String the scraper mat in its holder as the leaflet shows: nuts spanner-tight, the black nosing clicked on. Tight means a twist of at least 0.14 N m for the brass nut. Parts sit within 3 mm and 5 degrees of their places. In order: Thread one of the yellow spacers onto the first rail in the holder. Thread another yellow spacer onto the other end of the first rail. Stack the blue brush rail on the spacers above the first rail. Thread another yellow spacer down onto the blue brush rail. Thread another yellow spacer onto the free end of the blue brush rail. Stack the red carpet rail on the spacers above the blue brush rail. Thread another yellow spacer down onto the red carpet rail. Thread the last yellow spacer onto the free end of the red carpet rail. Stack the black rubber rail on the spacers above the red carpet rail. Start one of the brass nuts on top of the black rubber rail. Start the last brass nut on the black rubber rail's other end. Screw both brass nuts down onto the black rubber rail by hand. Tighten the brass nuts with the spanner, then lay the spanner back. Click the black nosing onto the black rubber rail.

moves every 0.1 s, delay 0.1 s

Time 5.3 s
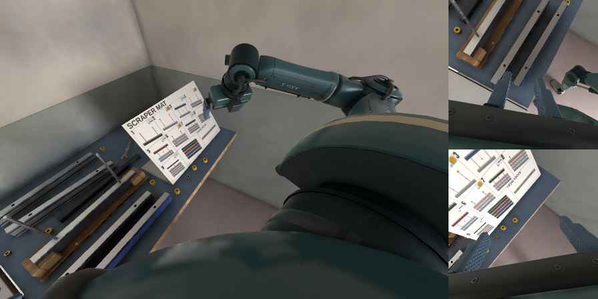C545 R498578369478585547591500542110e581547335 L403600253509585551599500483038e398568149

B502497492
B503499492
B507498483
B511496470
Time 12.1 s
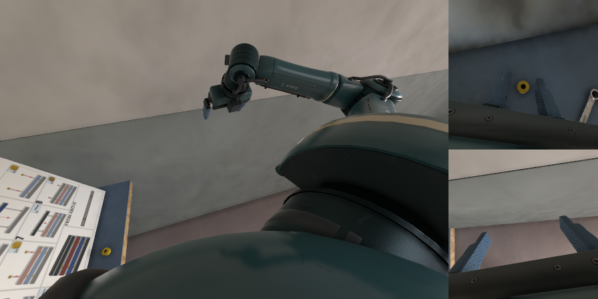C545 R498577369478585547591500542110e583547335 L296646201434574514521500598038e399583164

L498513501
L499507501
L500502500
hold
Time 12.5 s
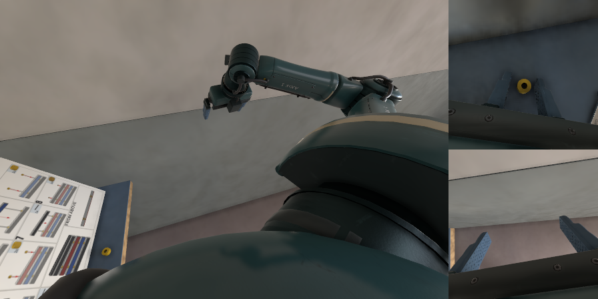C545 R498577369478585547591500542110e583547335 L296651202434574514521500598038e398585169

L500500500500500500477
hold
L500500500
hold
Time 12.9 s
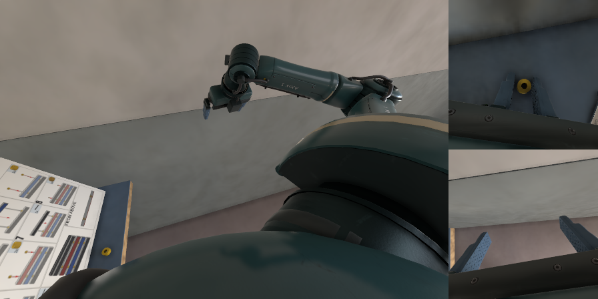C545 R498577369478585547591500542110e583547335 L296651202434574514521500598020e398585168

hold
hold
L500500500500500500495
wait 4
L500491500
L501480502500501500500
